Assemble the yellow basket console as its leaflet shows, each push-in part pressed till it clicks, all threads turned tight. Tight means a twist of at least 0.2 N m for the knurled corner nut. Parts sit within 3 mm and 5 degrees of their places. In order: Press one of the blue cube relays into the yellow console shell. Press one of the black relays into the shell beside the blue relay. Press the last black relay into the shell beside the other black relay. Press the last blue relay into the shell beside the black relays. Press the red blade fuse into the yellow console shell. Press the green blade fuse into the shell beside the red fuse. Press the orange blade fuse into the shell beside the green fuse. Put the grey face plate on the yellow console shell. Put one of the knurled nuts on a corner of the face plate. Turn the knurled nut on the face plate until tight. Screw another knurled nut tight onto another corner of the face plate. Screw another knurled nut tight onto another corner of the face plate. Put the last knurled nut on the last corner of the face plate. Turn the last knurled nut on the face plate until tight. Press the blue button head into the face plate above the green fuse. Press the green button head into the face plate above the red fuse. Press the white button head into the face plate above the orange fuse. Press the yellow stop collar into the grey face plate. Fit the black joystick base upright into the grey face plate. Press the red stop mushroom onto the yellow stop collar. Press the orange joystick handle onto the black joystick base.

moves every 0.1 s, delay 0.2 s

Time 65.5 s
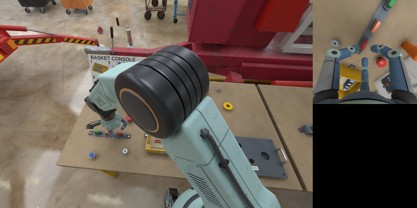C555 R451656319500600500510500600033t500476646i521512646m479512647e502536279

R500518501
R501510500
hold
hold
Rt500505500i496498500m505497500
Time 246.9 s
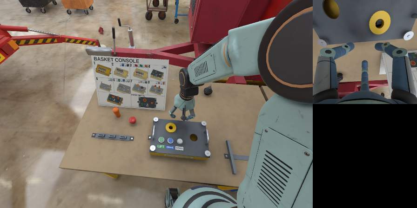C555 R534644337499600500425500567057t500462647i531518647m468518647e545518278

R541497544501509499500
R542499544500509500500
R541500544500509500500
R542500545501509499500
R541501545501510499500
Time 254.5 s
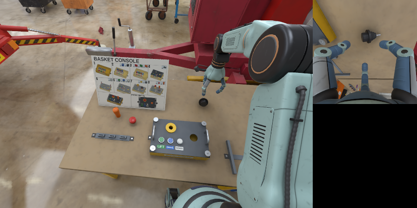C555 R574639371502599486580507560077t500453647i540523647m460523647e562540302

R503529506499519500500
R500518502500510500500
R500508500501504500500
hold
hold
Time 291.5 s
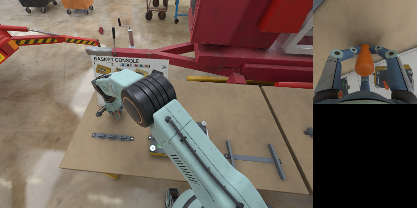C555 R443668350500600500459500591019t500481646i516510646m487509646e496563296

R517468494
R534468487
R547471482
R552474480
R554477479
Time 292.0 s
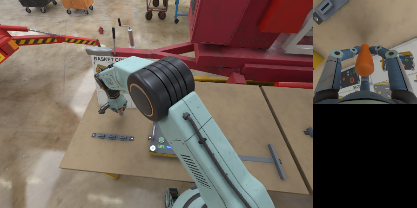C555 R454655346500600501459499591019t500481646i516510646m487509646e502549292

R555479479
R557480478
R557481478
R556483479
R557484479
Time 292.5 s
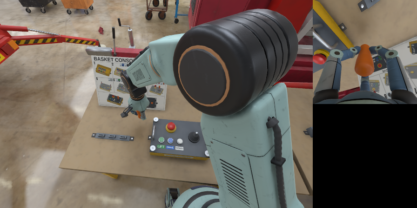C555 R484643334499600501459499591019t500481646i516510646m487508646e521526281

R556485478
R557485478i472481479m528482478
R558486478
R557489478
R558491478
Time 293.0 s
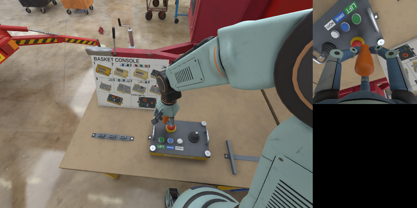C555 R514635322499600501459499591019t500481646i516510646m487508646e540513267

R556495479
R549501481
R536508486
R522509493
R509505498
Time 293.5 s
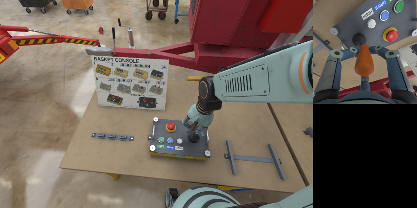C555 R543633310499600500459499591019t500481646i516510646m487508646e551507252

hold
hold
R500505501499500499500
R501510502499500498500
R501511502
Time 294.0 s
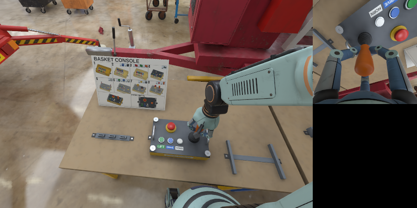C555 R547635309500600500459500591019t500481646i516510646m487508646e552507252

R500510500i473480479m527481478
R500506500
R500502500
hold
hold
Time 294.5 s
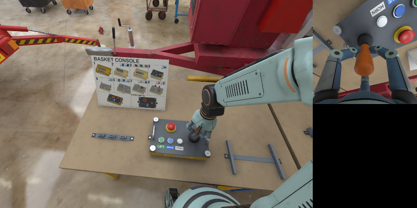C555 R547640310502600499459502591019t500481646i516509646m487508646e551508257

R500503500
R500507500
R500508500
R500507500
R500507500
R500507500
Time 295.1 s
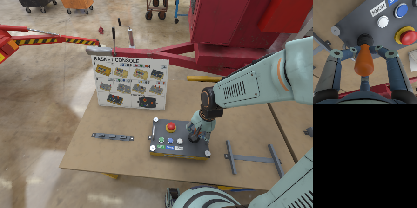C555 R547642309502600499459502591019t500481646i516509646m487508646e551509259

R500506500
R500506500
R500508500
R500509500
Ri471483480m528483479
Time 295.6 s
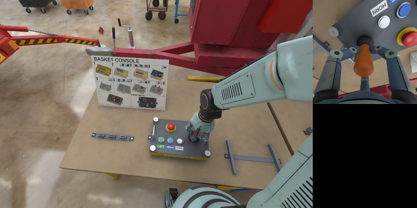C555 R547645310502600499459501591019t500481646i516509645m487508645e551510262

R500508499
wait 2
R500504500t500513494i484491491m515491491
R500501500t500499500i499500500m501500500
R500501500t500498500i502501500m499501500
R500501500t500496500i503502500m497502500
Rt500490500i509505500m489506500
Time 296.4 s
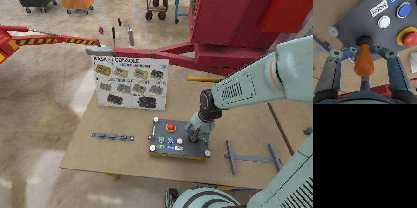C555 R547645310502600499459502591021t500480646i516510646m486509646e551510262

Rt500486500i512506500m484508500
Rt500491501i509505501m488506501
Rt500497501i505502501m494503501
R500497500
R500483500t500501500
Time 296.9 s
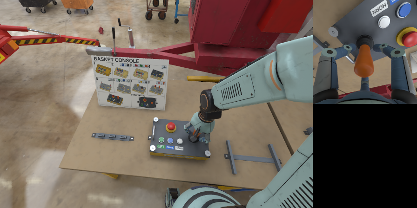C555 R547645310502600499459502591048t500466646i527516646m473516646e551510262

R500467500t500494500i505503500m495503500
R503455499t500490500i509505500m492505500
R508451496m492504500
R521455490i505503500
R535466483500500501500
